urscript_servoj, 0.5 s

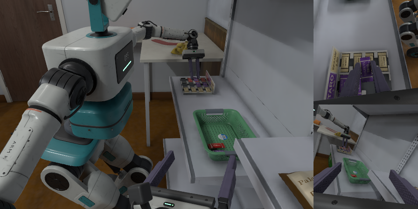R joints -18 65 28 94 -29 81 -96, 399 -338 251, 30 95 -7, 92 -27 27, 128. L joints 91 85 -102 62 -52 86 -101, 402 545 85, 15 -53 -84, -96 -27 0, 27. Torso joints 208. Base. Camera 364 -694 589, -14 86 -50, 99 16 -1
servoj([-0.3104, 1.1318, 0.4838, 1.6444, -0.5084, 1.4102, -1.6709]) # right
rq_move(0) # right
servoj([1.5867, 1.4797, -1.7754, 1.0896, -0.9023, 1.4976, -1.7677]) # left
rq_move(201) # left
set_torso([0.208])
set_base([0.000, 0.000, 0.0000])

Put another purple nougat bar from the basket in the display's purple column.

servoj([-0.3183, 1.1400, 0.4868, 1.6450, -0.4991, 1.4068, -1.6745]) # right
servoj([1.5904, 1.3486, -1.9464, 0.7723, -0.7998, 1.5929, -2.0806]) # left
rq_move(211) # left
set_torso([0.206])
set_base([0.000, 0.000, 0.0004])
